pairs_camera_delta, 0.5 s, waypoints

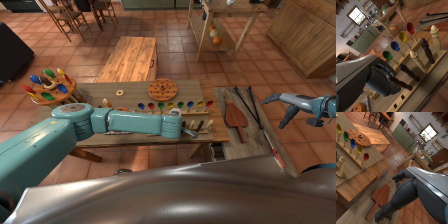R 432 6 484, 0 52 85, -13 -84 52, 96, tips 15 -12 123, 21 106 124, 4 106 125. L 38 58 595, 0 52 85, -14 84 -52, 28, tips 14 -25 124, 21 -68 126, 4 -68 125. Base. Camera 682, 0 -52 -85

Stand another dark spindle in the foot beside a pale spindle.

R: position x=+0 y=+0 z=+0 | L: position x=-1 y=+2 z=+3 rotation rx=+0.0 ry=-0.3 rz=-0.4 grip=-11 thumb thumb_x=+1 thumb_y=-5 thumb_z=+0 index index_x=+0 index_y=+6 index_z=+0 middle middle_x=+1 middle_y=+5 middle_z=+0
